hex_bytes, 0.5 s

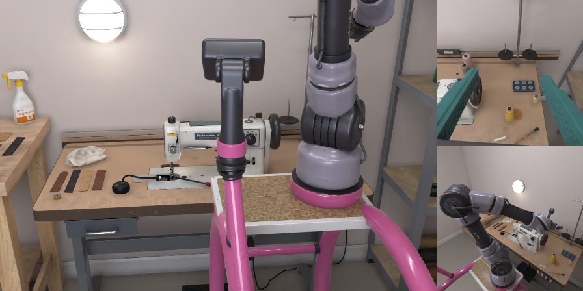R 381 264 1438, -8 50 86, 100 8 5, 80. Camera 822, 0 40 92, 100 0 0

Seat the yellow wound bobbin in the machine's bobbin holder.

7D46F089F8837C97AD000
